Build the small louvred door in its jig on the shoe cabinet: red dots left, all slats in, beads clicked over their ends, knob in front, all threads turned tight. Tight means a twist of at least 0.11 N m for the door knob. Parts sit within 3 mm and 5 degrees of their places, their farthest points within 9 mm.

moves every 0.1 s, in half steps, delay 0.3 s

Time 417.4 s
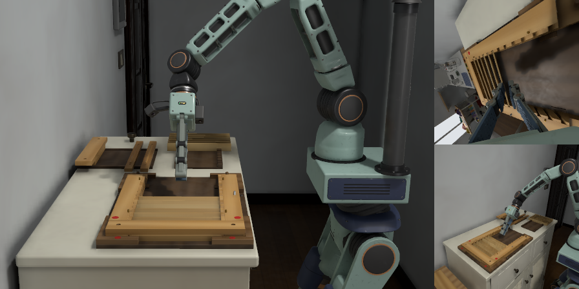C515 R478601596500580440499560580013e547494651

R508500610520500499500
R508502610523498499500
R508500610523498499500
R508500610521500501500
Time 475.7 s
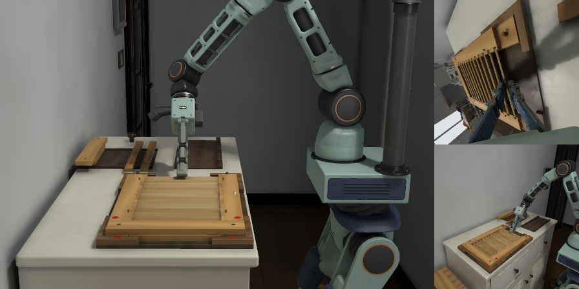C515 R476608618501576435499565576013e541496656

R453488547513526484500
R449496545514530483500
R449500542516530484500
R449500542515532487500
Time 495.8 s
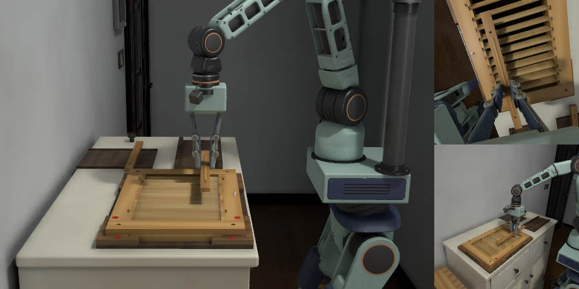C515 R494599598500600500400500499020e559491642

R524512454
R514514470
R507514486
R502510496
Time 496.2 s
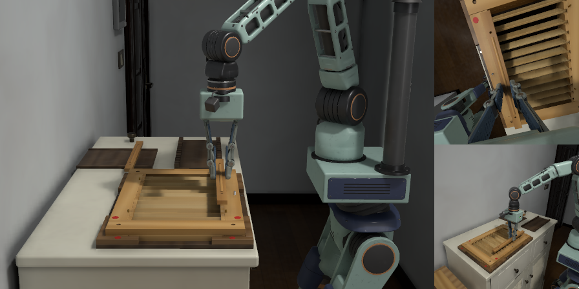C515 R501601584500600500400500499020e559492637

R500504500498502501500
hold
R498498501500500500500
hold
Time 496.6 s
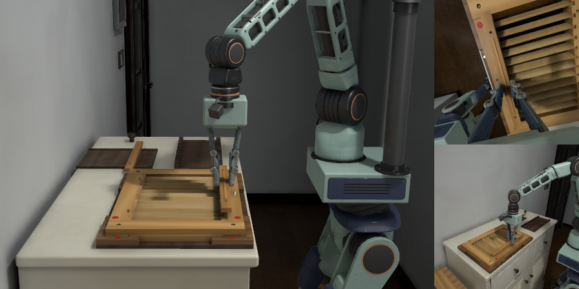C515 R502603582500600499400500500020e558492636

R500500500
R502506499
R502512499
R500512500
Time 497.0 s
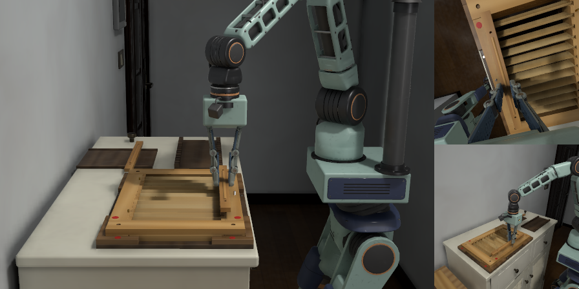C515 R502603582500600499400500500020e558492636

R501510502
R501510502
R500510500
R500506500
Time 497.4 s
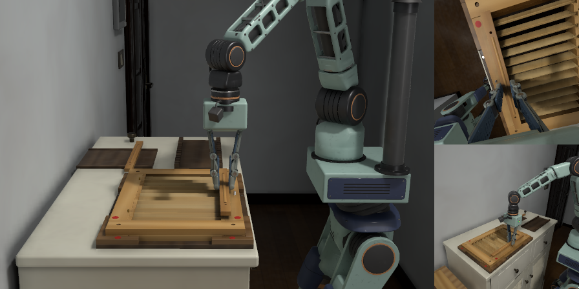C515 R502605582500600499400500500020e558493635

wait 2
R500510500
R500518500
R500526500
R500530500502500499500
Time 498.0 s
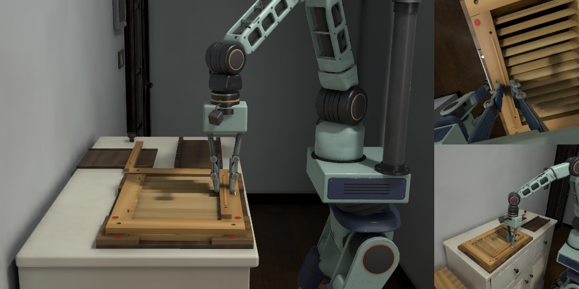C515 R502606582500600499400500499020e557493635

hold
hold
R498516501
R498506501
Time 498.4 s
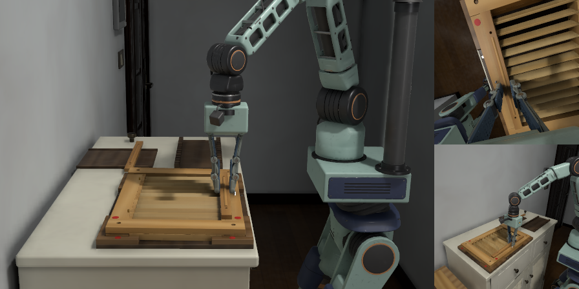C515 R503607582500600499400500499020e557493634

R498498501
R498490501
hold
hold
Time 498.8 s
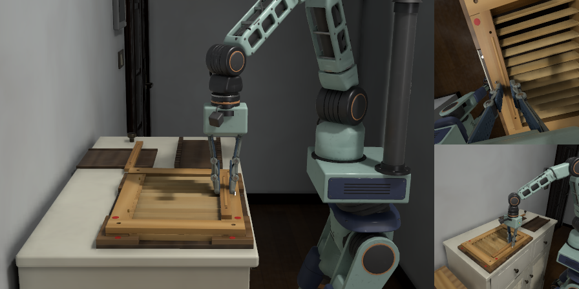C515 R502607582501600499400501499020e557493635

R499494498
hold
hold
hold
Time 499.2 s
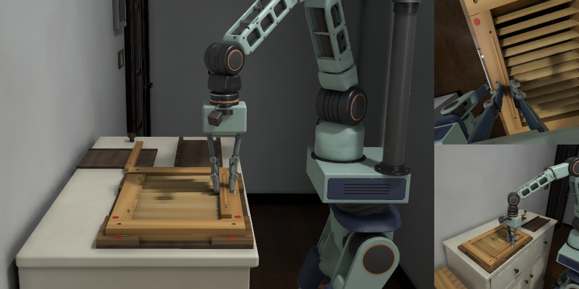C515 R502607582501600500400501499020e557493634

R500502500
R500506500498500501510
R500504500498500501509
hold
R503502500
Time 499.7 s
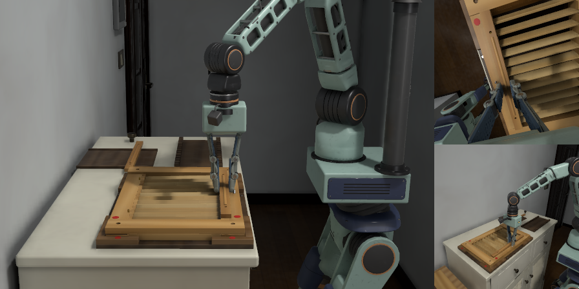C515 R502607582501600500400501499020e556493634

hold
hold
R501490502
R501478502
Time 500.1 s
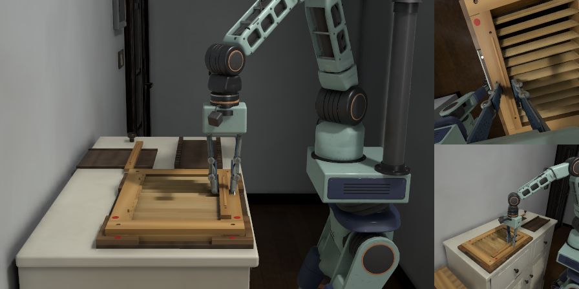C515 R502607582500600499400500499029e557493635

R497468505
R490468513
R476474533
R464484556
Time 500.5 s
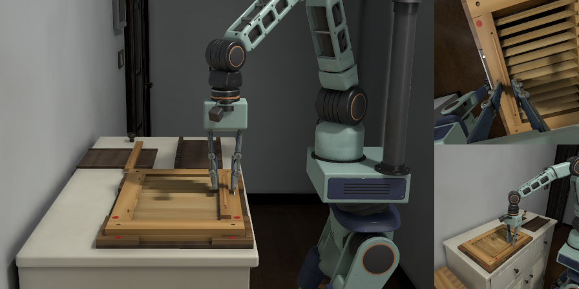C515 R502603583500600499400500499029e558492636

R453494575
R445498587
R443500591
R445502590
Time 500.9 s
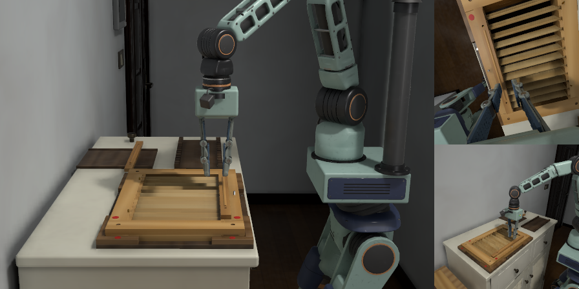C515 R495599594500600499400500499029e558491641

R445502590
R442500590
R442500590
R443502591e472510507
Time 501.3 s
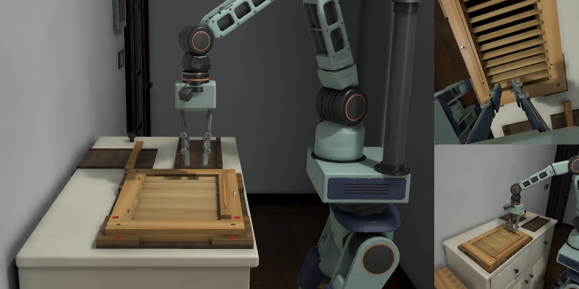C515 R482599614500600499400500499029e555491645

R443500591
R445500590
R443500591501500502500
R443502591
